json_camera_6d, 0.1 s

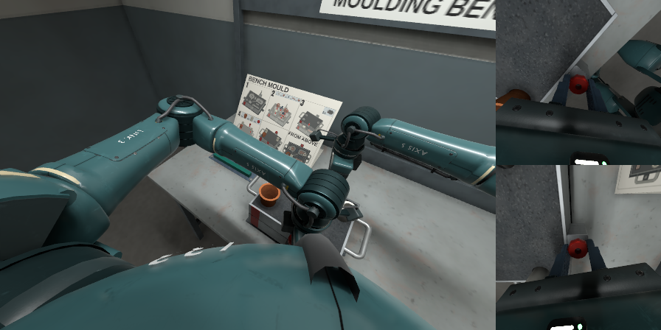R 256 45 555, 1 67 74, 41 -68 61, 31. L 114 183 429, -1 66 75, -16 74 -66, 30. Base. Camera 581, 0 -67 -74
{"right": {"position": [0.256, 0.045, 0.555], "rotation": [-0.913, -0.295, 0.280, 0.407, -0.681, 0.609], "gripper": 0.031}, "left": {"position": [0.114, 0.183, 0.429], "rotation": [0.988, 0.120, -0.099, -0.155, 0.738, -0.656], "gripper": 0.030}, "base": [0.000, 0.000, 0.000]}

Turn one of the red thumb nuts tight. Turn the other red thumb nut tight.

{"right": {"position": [0.256, 0.044, 0.555], "rotation": [-0.648, -0.562, 0.514, 0.762, -0.488, 0.426], "gripper": 0.000}, "left": {"position": [0.114, 0.184, 0.428], "rotation": [0.823, 0.424, -0.378, -0.567, 0.611, -0.552], "gripper": 0.000}, "base": [0.000, 0.000, 0.000]}
